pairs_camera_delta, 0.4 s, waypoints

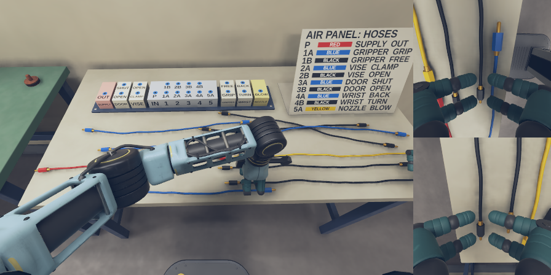R 642 118 624, -1 58 82, -2 -82 58, 16, tips 19 -16 109, 19 16 109, -19 17 109, -19 -16 109. L 126 127 615, -1 59 81, 2 81 -59, 13, tips 19 14 109, 19 -15 109, -19 -15 109, -19 15 109. Base. Head 0 54. Camera 611, 0 -58 -81

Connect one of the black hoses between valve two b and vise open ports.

R: position x=-5 y=+25 z=+30 rotation rx=-0.1 ry=+0.9 rz=+0.5 grip=+1 thumb thumb_x=+0 thumb_y=+0 thumb_z=+0 index index_x=+0 index_y=+0 index_z=+0 middle middle_x=+0 middle_y=+0 middle_z=+0 ring ring_x=+0 ring_y=+0 ring_z=+0 | L: position x=-2 y=+23 z=+37 rotation rx=+0.4 ry=+1.1 rz=+0.2 thumb thumb_x=+0 thumb_y=+0 thumb_z=+0 index index_x=+0 index_y=+0 index_z=+0 middle middle_x=+0 middle_y=+0 middle_z=+0 ring ring_x=+0 ring_y=+0 ring_z=+0 | base forward=+0 left=+0 turn_left=+0.0
